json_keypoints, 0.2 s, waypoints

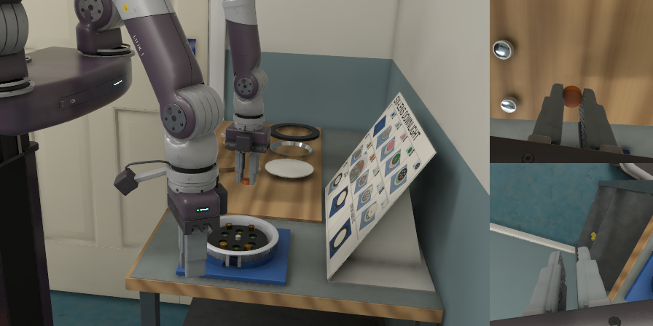R 474 -320 138, 1 0 -100, -60 80 0, 17. L 414 181 67, 0 1 -100, 100 3 0, 21. Base. Camera 718 -951 553, -25 90 -36, 96 28 4
{"right": {"points": [473.1, -320.3, 257.9, 485.0, -335.0, 138.0, 462.7, -305.5, 137.9]}, "left": {"points": [413.8, 179.8, 187.4, 433.8, 181.2, 67.3, 393.2, 180.0, 67.4]}, "base": [0.0, 0.0, 0.000]}

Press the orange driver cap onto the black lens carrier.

{"right": {"points": [473.1, -320.8, 257.8, 485.0, -335.3, 137.8, 462.7, -305.9, 137.8]}, "left": {"points": [426.9, 118.9, 186.5, 436.8, 118.7, 66.5, 416.8, 118.1, 66.6]}}
